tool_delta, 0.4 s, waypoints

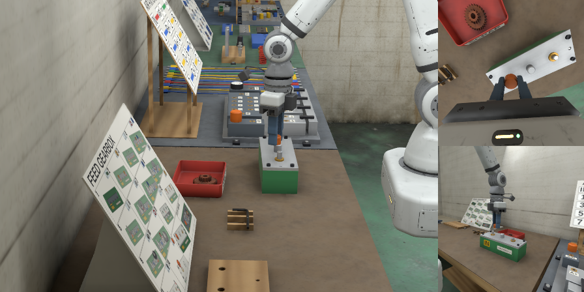R 142 552 1671, 0 100 1, 41 -1 91, 27. Base. Camera 672, 0 33 95, 100 -1 0

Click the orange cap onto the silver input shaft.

R485494506501499494474 B500500500
